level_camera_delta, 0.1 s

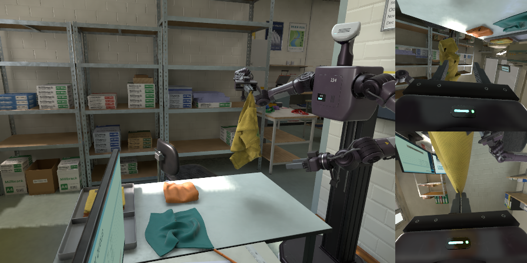R 263 98 1246, 8 21 -98, 100 0 8, 2. L 413 387 1005, -68 34 64, -68 1 -73, 60. Base. Camera 662, 0 24 97, 100 -2 0

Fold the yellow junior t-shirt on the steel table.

R500500500500500500499 B500500500
